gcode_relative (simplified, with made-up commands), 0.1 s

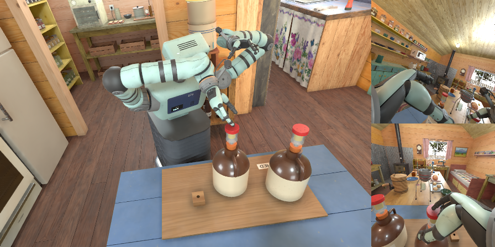R 621 -10 295, 45 48 -75, 74 -67 1, 36, tips 13 5 105, 13 72 106, 5 37 62. L 399 179 394, 72 -64 -25, -69 -66 -29, 81, tips 13 10 103, 18 -89 104, 3 -89 105. Camera 1067 -333 693, -75 27 -60, 41 91 -10

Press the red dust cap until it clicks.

T1 G91 G1 X-3.4 Y-3.8 Z7.6 A0.0 B0.0 C0.0 S35.0
T1 M100 (index) -1.2 -0.7 -0.9
